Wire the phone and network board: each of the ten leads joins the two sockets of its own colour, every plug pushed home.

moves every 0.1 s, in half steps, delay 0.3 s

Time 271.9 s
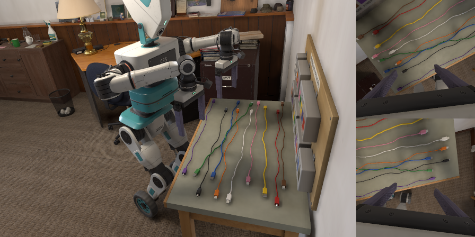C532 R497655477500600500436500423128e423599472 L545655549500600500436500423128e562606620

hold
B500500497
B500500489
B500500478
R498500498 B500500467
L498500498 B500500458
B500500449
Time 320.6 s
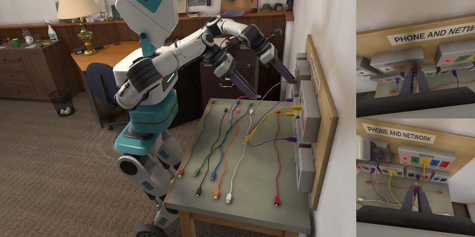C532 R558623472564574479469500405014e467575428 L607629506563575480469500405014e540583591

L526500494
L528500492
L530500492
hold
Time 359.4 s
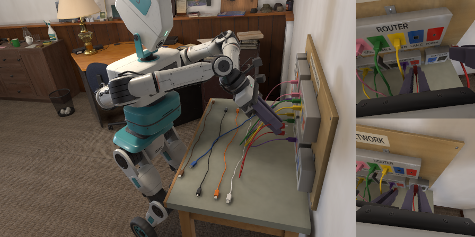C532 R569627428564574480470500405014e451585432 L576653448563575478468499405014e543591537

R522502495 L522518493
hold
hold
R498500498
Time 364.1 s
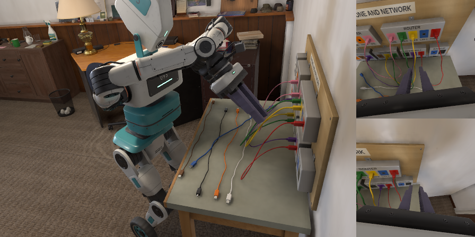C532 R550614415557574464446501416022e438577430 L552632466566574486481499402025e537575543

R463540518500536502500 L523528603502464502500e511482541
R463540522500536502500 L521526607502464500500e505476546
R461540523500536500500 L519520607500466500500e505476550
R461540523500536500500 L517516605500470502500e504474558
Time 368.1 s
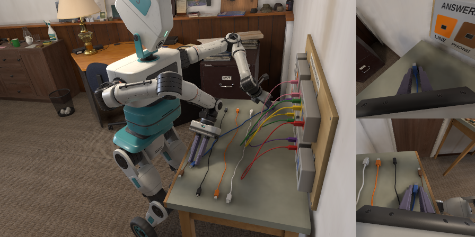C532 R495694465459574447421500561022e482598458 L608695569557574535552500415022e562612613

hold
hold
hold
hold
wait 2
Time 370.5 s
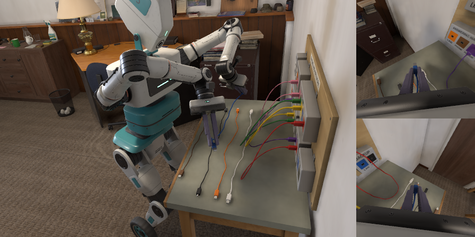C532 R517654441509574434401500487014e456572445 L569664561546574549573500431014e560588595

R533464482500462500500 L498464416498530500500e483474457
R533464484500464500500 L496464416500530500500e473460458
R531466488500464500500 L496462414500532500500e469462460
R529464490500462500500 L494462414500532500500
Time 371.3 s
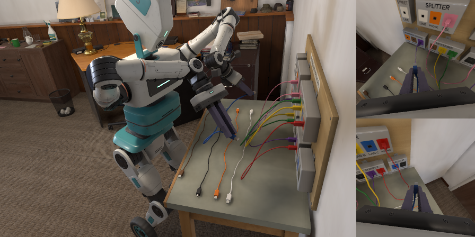C532 R533637433546575452427500432014e435573432 L567646521563574521531500405014e550572572

R534464494500462500500 L486466415500530498500
R544462493500464500500 L484466417498530500500e480490471
R563464484498470500500 L482464417498530500500
R581470477498478500500e555510510 L482464415498530500500
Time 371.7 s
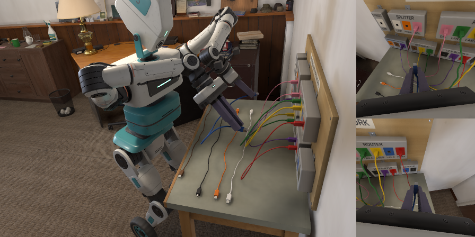C532 R538630432557574465447501415014e430576428 L565638504567574508511500401014e547570566

R590482474500488498500e571508519 L486468415500528500500
R588498474 L490470414500526500500
R565538480498500498500 L500474414498522500500
R537574488 L514480413498518498500
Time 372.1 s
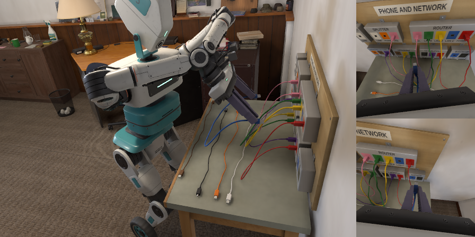C532 R554622428563575480468501405014e440580429 L560630483566574490486500401014e542569557

R518592493 L526488416498512498500e491528451
R510596497 L537494419498506500500
R510596501 L545500427
R512594505 L552504432
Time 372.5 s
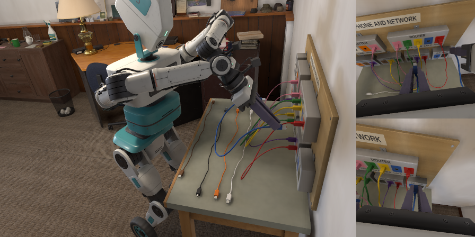C532 R566630424564574480469500405014e448584430 L561625466564575481472500404014e540571550

R517586509e526528502 L553510446
R523576511 L551516460
R532560506 L549518477
R536546500 L541518485
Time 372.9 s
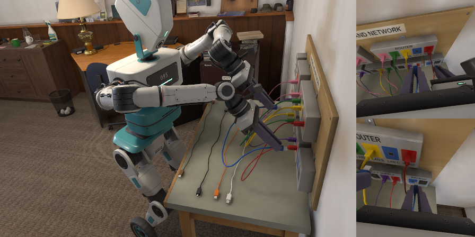C532 R569651424564574479469500405014e451593428 L570625449563575480469500405014e536579537

R522524499 L524512492500500498500
hold
hold
hold
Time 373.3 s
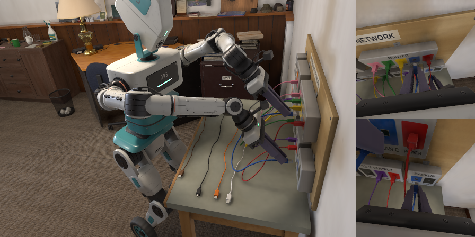C532 R575665425564574480469500405014e459599431 L581628443563575479469500405014e534585531

hold
hold
hold
hold
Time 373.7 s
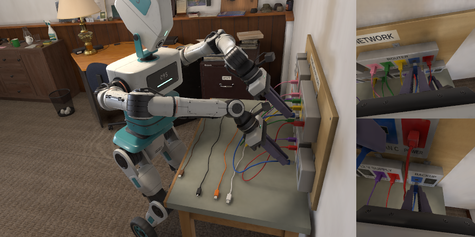C532 R576666425564574479469500405014e460600431 L581629442564574479469500405014e534586531

hold
hold
hold
hold
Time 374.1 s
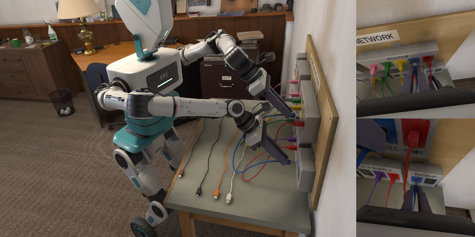C532 R576666425564574479469500405014e460600431 L581629442564574479469500405014e534586531

hold
hold
hold
R504500500 L504500500
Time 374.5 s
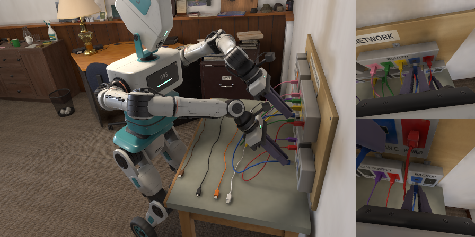C532 R576666425564574479469500405014e460600431 L581629442564574479469500405014e534586531

R508500497 L508500497
R510502497 L510500497
R510500497 L510500497
R510500497 L510500497
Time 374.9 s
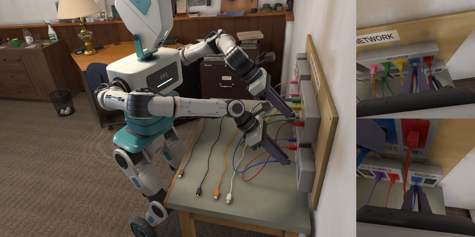C532 R576666425564574479469500405014e460600431 L582629442564574479469500405014e534586531

R510500497 L510500495
R510500497 L510500495
R510500495 L512498495
R512498495 L514498495
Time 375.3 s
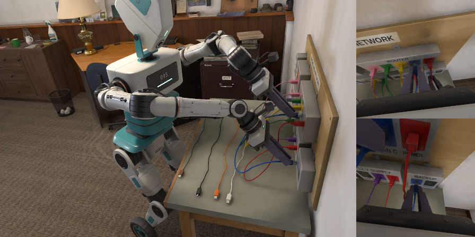C532 R578666425564574479469500405014e462601432 L584629442564574479469500405014e534587530

R514498495 L516498495
R516498495 L518498495
R516498495 L522500493
R520498495 L524500492
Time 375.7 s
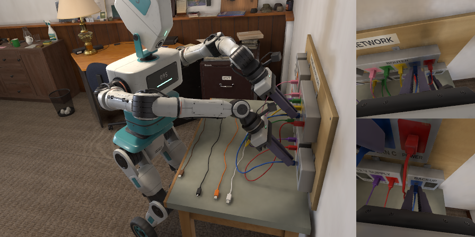C532 R580666424563575480469500405014e464602433 L585629441563575480470500405014e533588528

R522500493 L527500490
R524500492 L531500490
R526500492 L531500490
R524500492 L529500490
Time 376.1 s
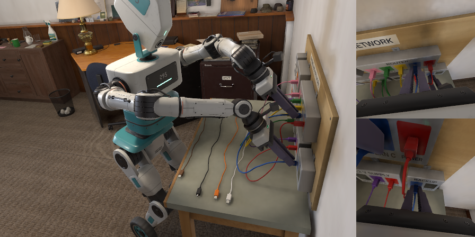C532 R581666424562575480469500405014e465603435 L586629441562576481470501405014e532590527

hold
hold
hold
R514498495 L516500495
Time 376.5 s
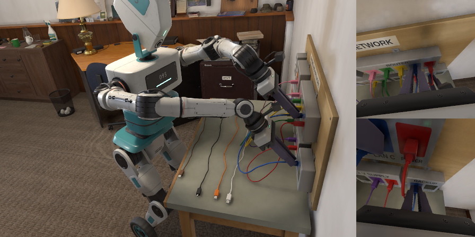C532 R582666423562576480469500405014e467604436 L587629441562576481470501405014e530591525

R504500498500500496511 L504500500496500494511
R502500500 L502500500
hold
hold
R496498500 L496496502
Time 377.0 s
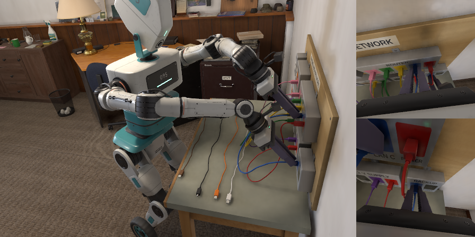C532 R582666423563575480469500405014e466603435 L587629441563575480470500405014e532589528

R474478508 L474478508
R451456515 L453458517
R433442520 L438450532500496500500
R423438525e430442477 L439456548500490502497
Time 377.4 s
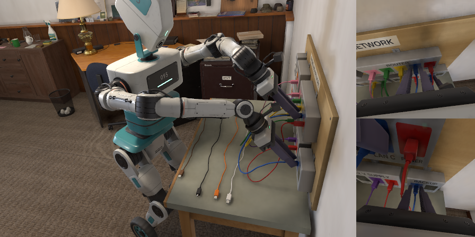C532 R581665424563575480469500405025e463601433 L586628441564574480470500405025e533587529

R422436525e429446481 L457480571500482502500
R421438523e429452485 L474504592500472502500
R419442519500508500500 L485516601502468502500
R417450514500516502500 L487520601502466502500
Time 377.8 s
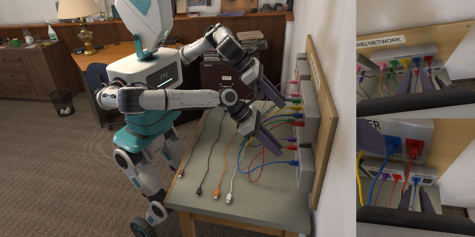C532 R566652429564574479469500405025e448589428 L574619450565574482474499403025e534577538

R424466501500524502500 L487526601502466500500
R435486490500532502500 L489532601502466502500
R447504483500538502500 L494542595502466502500e516492535
R457514481500538502497 L498550590502468502500e506484532
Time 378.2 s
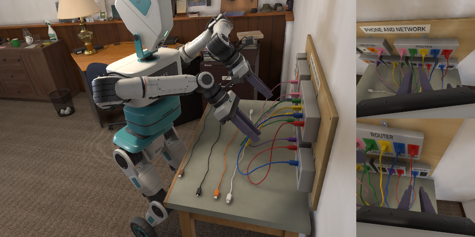C532 R550641432563574475463500407025e437582426 L570621469567574495494499400022e538573546

R463524480500536502500 L498554590502468502500e508490532
R467528480500536500500 L496552588500468502500e516500529
R469534480500538500500 L494552589500468502500
R469536482500538500500 L490550589500468500500
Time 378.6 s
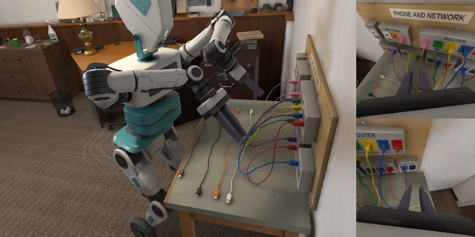C532 R538641429554574460440500420025e433578428 L568630490566574512518500402022e542570554

R467536484500536500500 L484546591502468500500
R463534488500536500500 L478540592502468502500
R459530491500536502500 L476538592500468502500
R459528493500536502500e525498514 L476538592500466502500
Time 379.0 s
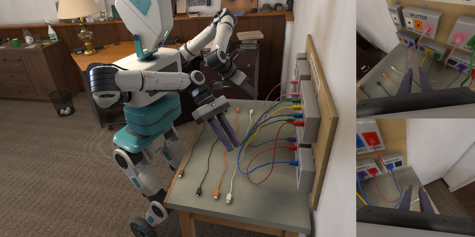C532 R531648425540574446420500440022e438577430 L567641510561574527542499409022e546571561

R458528495500538500500 L474538590502466502500e514506531
R456526497500538500500 L472538590502466500500e512506533
R454528499502536500500 L470538588500466500500e514510537
R456528501500536500500 L468540588500466500500
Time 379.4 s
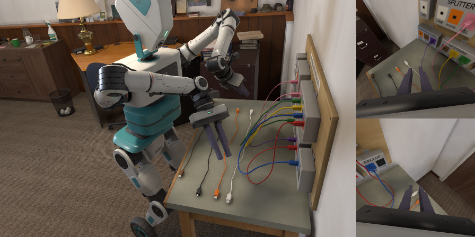C532 R522655423524574437407500464022e444578432 L562650530552575541563499422022e550573569

R456526505500536502500 L466540586500466502500
R454528507500536502500 L466540586500466502500
R454530509500536500500 L465542582500466500500
R456536509500536500500 L467548576500468500500e515524539
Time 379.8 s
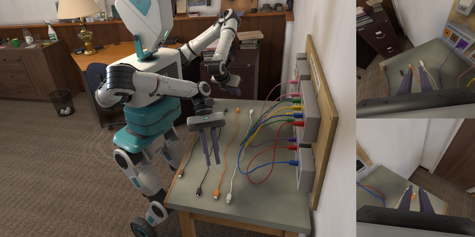C532 R512661422506574433400501492022e449579434 L555659550540574554581499441022e553575577

R463556511500530500500 L476560554500478502500e515528515
R471572510500524500500 L486570529502488502500
R484572505 L495568510502494500500
R496562502502504500500 L500558502e519542483
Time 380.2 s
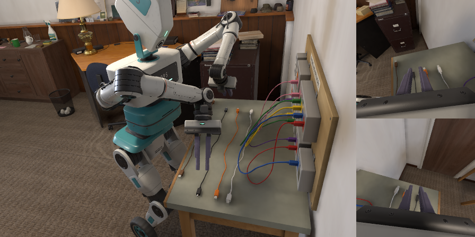C532 R502668424487574434402500520022e454583435 L548669569525575562593499463022e557581587

R498536502 L500532500e512530495
R500510500 L500510500e504508502
hold
hold
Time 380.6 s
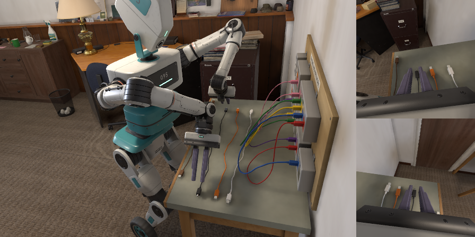C532 R498683426479574437405500531022e460591434 L546683573521574564595500469022e562589583

R500514500 L500514500
R500528500 L500528498e512528497
R502534500 L500532498e516542503
R502532500 L500532500
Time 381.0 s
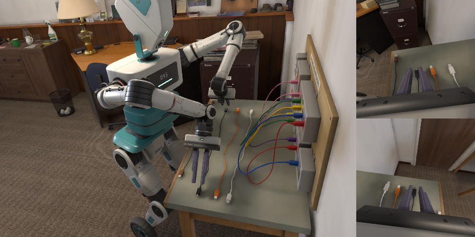C532 R498685426479575437405500531022e460593434 L546685573521574564595500469022e562591582

R500528500 L500528500
R498524500e506522498 L500524500
R500514500e502516496 L500514500
Re500508498 L500504500498500500500
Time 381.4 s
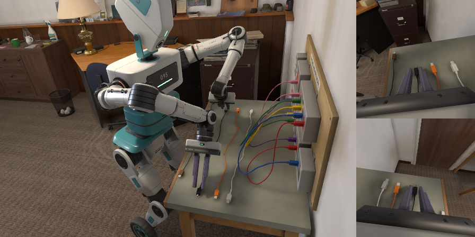C532 R498691425479575437405500531022e462596434 L546691573521574564595500469022e564598582

hold
R500498500500500500478 L500500500500500500478
hold
hold
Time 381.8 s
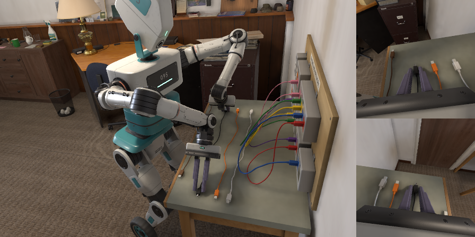C532 R498695426479575437405500531022e463599434 L546695573521574564595500469022e565600581

hold
hold
hold
hold
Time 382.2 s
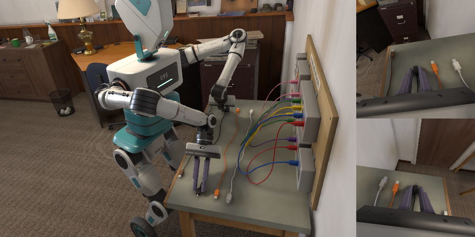C532 R498694426479575437405500531014e463599434 L546695573521574564595500469014e565600581

hold
R500470502 L500468498
R502438504500498500500 L500436494500502500500
R510416499500492500500 L503414488500506500500
R518408493500484502500 L511406477500514500500
R527416484500474502500 L517418459502524500500
